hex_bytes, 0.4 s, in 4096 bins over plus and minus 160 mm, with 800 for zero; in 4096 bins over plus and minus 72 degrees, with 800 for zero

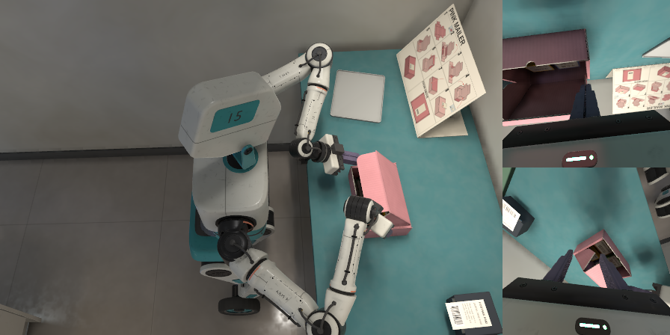R 311 1245 462, 38 91 17, -70 16 69, 66. L 319 1316 722, 87 48 7, -9 2 100, 2. Base. Camera 2329, -5 88 47, 100 5 0

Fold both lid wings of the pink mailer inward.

4EE9B98056E891450D7B3800800800800800800FFE800800800
